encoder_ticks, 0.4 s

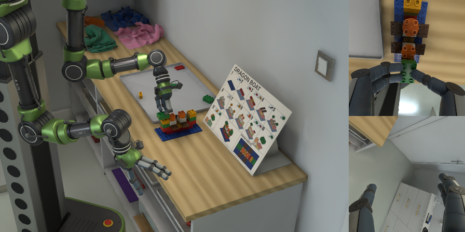R joints 6 -1 116 0 -106 -1, 560 -268 973, 75 -7 -66, 66 -5 75, 126, tips 0 -75 146, 12 74 147, -12 74 147. L joints 22 -14 115 38 -86 113, 399 275 874, 0 -1 -100, 68 -73 1, 14, tips 0 17 129, 12 -15 130, -12 -15 131. Torso joints 697. Base. Camera 1057 -1452 2106, -28 78 -56, 94 33 0
2113,2042,3364,2046,837,2037,126,0,-75,146,12,74,147,-12,74,147,2296,1890,3360,2475,1074,3338,14,0,17,129,12,-15,130,-12,-15,131,697,0,0,2048

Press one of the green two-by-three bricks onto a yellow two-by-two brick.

2113,2042,3364,2045,837,2037,126,0,-75,146,12,74,147,-12,74,147,2299,1889,3351,2476,1080,3330,0,0,11,126,12,-11,128,-12,-10,128,697,0,0,2048
